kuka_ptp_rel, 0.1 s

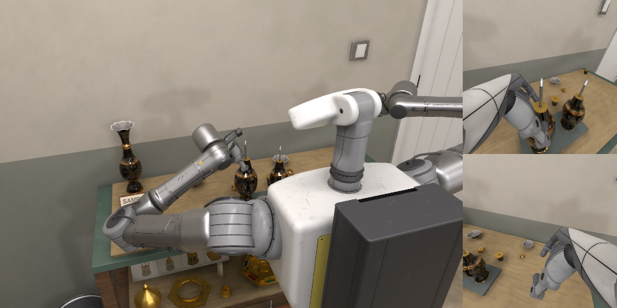R joints 68 108 -62 135 94 -37 61, 531 -324 1034, 1 50 -87, 100 0 1, 25, tips 15 22 122, 17 80 124, 7 47 80, -11 43 71. L joints 45 48 -31 140 56 -81 84, 532 60 977, -10 -57 -82, -99 17 0, 29, tips 15 -19 122, 16 -82 124, 7 -47 78, -11 -44 69. Torso joints 605. Base. Camera -466 381 1593, 85 -23 -48, -27 -96 -3

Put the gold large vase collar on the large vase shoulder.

R: GRIP(25.1)
L: PTP_REL {A1 0.67, A2 1.33, A3 1.77, A4 -0.19, A5 2.62, A6 -0.06, A7 -0.43}
L: GRIP(29.3)
